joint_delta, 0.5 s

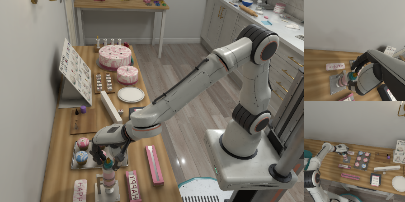R joints -23 15 109 -60 51 75, 636 131 1001, 0 0 -100, 82 -57 0, 42, tips 21 35 176, 34 98 178, 9 98 178, -14 57 94, -30 56 85. Torso joints 541. Base. Camera 579 708 1734, -11 -79 -60, -99 8 8

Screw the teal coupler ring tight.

R589442577783206069499t500501500i500500500m500500500r500500500l500500499 B500500500
